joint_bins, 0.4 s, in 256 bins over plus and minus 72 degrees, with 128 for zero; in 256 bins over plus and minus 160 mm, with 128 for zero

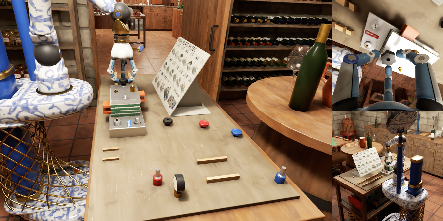R joints 89 13 65 116 -14 59 76, 374 -186 158, 0 1 -100, -6 -100 -1, 43, tips 0 -30 146, 26 15 146, -25 16 146. Torso joints 482. Base. Camera 329 -1116 479, 22 87 -45, 97 -22 4

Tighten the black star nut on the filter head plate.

142 140 149 128 114 132 58 90 128 127 128 128 128 128 128 127 129 128 128 128 128
